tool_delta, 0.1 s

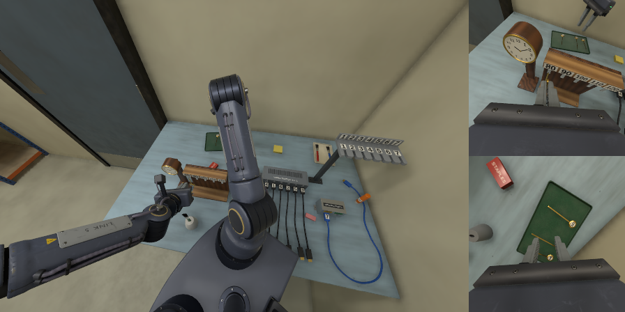R -44 622 655, -14 99 -5, -58 -4 82, 31. L -195 558 273, 2 64 76, 99 -9 5, 2. Base. Head -53 53. Camera 741, 0 80 60, 100 0 0

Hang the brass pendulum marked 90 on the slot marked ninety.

R449499523502492485500 L491522522491506516498 B500500500 E500500
